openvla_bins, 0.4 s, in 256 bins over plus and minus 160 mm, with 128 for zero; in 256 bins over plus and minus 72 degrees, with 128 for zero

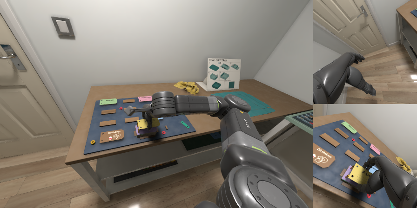R -44 90 512, -11 77 62, -29 -62 72, 53, tips 16 12 124, 24 80 125, 6 80 125, -10 42 56, -22 42 51. L -570 160 -7, -10 78 61, 60 54 -59, 96, tips 15 12 123, 21 -106 124, 4 -106 125, -13 -107 122, -28 -104 102. Base. Head -38 30. Camera 470, 11 -78 -61

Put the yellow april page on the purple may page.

122 133 130 128 128 128 101 128 128 128 128 128 128 128 128 128 128 128 128 128 128 128 128 128 128 128 128 128 255 128 128 128 128 128 128 128 128 128 128 128 128 128 128 128 128 128 128 128 128
